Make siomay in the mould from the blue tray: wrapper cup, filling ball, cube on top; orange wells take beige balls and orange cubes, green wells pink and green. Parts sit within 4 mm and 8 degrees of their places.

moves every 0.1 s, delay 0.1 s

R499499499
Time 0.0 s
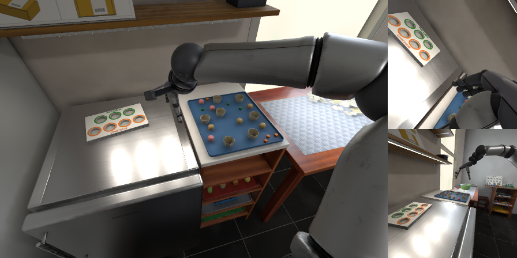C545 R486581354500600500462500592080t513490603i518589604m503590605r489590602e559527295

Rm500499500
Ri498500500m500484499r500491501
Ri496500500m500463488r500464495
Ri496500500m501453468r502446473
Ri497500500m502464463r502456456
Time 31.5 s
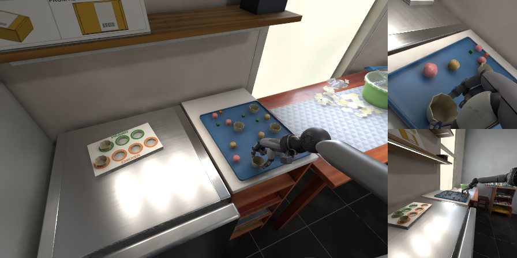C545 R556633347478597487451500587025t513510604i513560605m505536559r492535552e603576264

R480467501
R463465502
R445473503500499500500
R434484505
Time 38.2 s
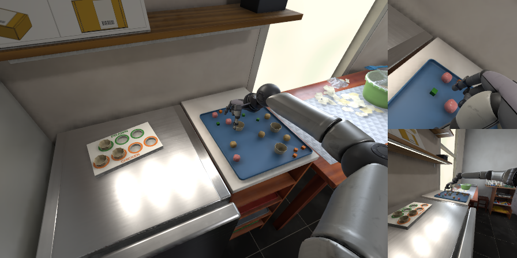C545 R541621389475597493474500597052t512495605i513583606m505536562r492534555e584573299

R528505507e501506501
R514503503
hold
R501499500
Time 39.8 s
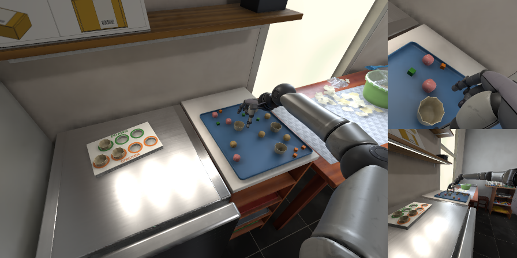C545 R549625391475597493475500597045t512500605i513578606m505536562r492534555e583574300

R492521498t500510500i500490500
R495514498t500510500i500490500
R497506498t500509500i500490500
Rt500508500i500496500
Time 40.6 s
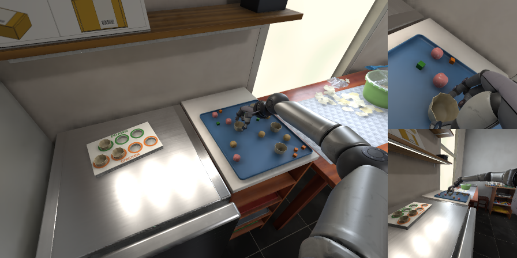C545 R547631391475597493475500597026t512511604i513563605m505536561r492534554e583576300

Rr500500498
Rm500500498
Rr500500498
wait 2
R499488499
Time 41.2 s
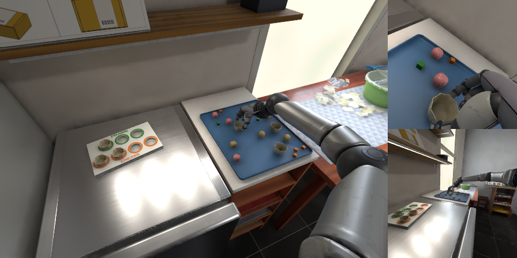C545 R548631391475597493475500597025t512512605i512562606m505536559r492534552e583576300

R495476499
R482467497
R466465494
R449472492
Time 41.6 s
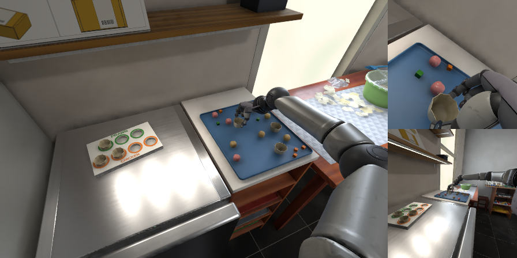C545 R545624390475597494475500597025t512512605i512562606m505536558r492534551e583574300

R438482490500499500500e489495511
R432491489
R430496489
R429499489
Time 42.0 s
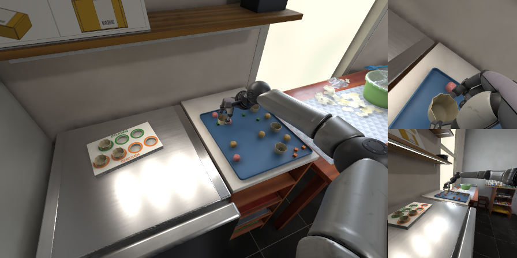C545 R526619388476597493475500597025t512512605i512562606m505536558r492534551e581572302

R428499488500499501500
R428499488e470497520
R428499488
R428500488501499500500
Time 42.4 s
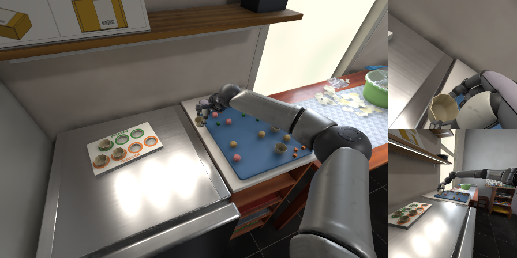C545 R503619384475597493474500597025t512512605i512562606m505536558r492534551e572570309

R428500488
R428499489
R429499489500499500500e451499517
R429499489e449501514
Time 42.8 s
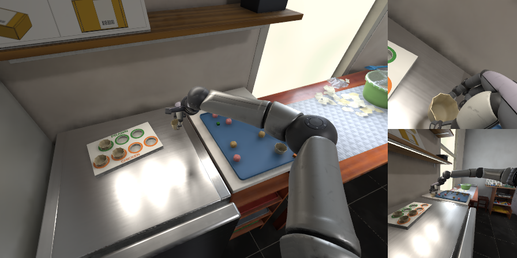C545 R480619381475597493473500596025t512512605i512562606m505536558r492534551e559568315

R429500488e447502511
R428499488500499500500e442500508
R428500488e440502504
R428500488501499500500e437503500
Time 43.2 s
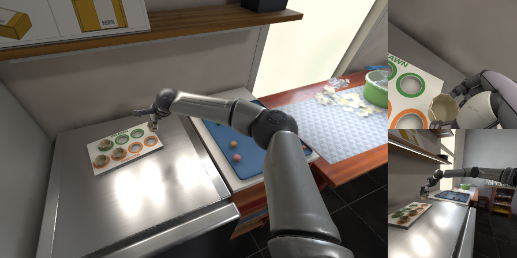C545 R458619378476597492472501596025t512512605i512562606m505536558r492534551e542568319

R430503488e435506496
R436512488501499500500e438511492
R445522489
R462529492
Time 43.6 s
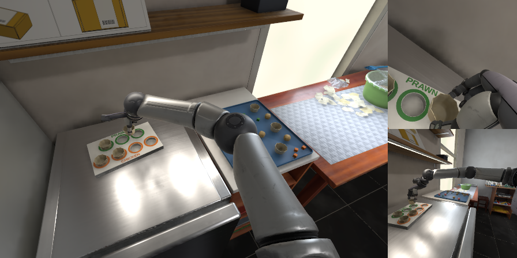C545 R436621375476597492471500596025t512512605i512562606m505536558r492534551e522570319

R479529496
R491520498
hold
hold
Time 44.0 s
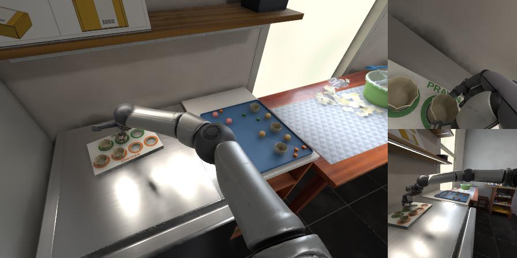C545 R429630373476597493471500596025t512512605i512562606m505536558r492534551e511575316

hold
R500500499
hold
hold
hold
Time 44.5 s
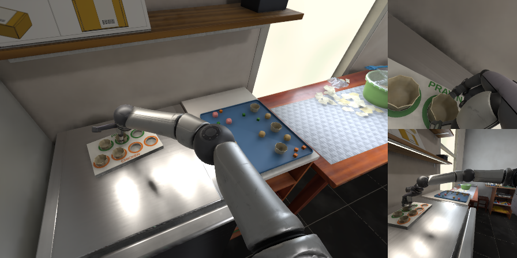C545 R429630373476597493471500596025t512512605i512562606m505536558r492534551e511575316

hold
R501499498
hold
hold
hold
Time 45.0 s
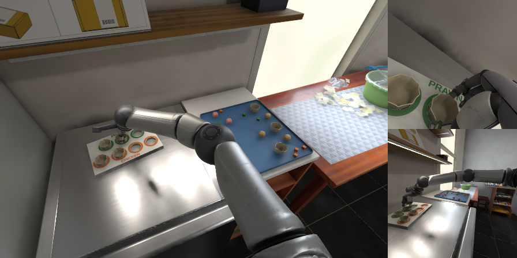C545 R429630373476597493471500596025t512512605i512562606m505536558r492534551e511575316

hold
R500499499t500502500i501498500
R500500499t500499500i500499500
Rt500498500i500502500
R500498499t500497500i500503500
R503488500t500496500i500504500
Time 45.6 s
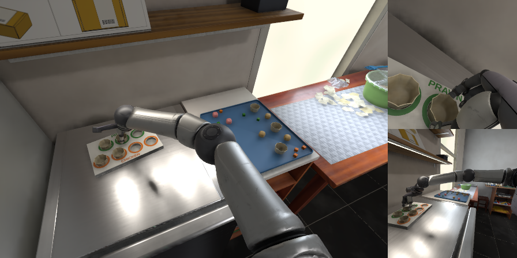C545 R429630373476597493471500596026t512510605i513563606m505536558r492534551e511575316

R509477502500501501500t500493500i500510500m500500501r500500501
R526472507500506501500t500486500i500517500m500500502r500500502e529485507
R545475512499511502500i500516500m500500503r500500503e543486510
R560483516499516503500i500509499r500500503
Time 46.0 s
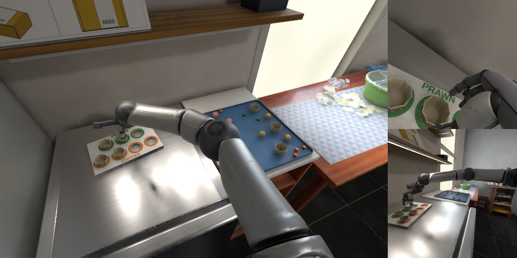C545 R432625374475597493473500596040t512503605i512574606m505536559r492534552e515572317

R568491518499519504500m500500502
R571496519499520504500
R572498519500520504500t500501500e554495500
R572499519500520504500e552499497
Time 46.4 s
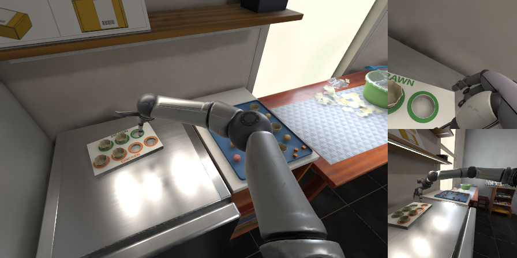C545 R452622380470595497491500600052t512495605i513583605m505536562r492534555e532569320

R572499519500520504500e550501494
R572499519500520503500e546502492
R572499519501520503500
R572499519501520503500
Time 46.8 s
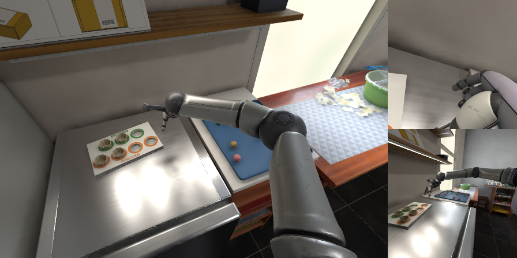C545 R478621388466594506516500599051t512496605i513583605m505536562r492534555e551569318

R572499519501520503500
R572499519501521504500
R572499519501521504500
R572499519502521503500e528504487
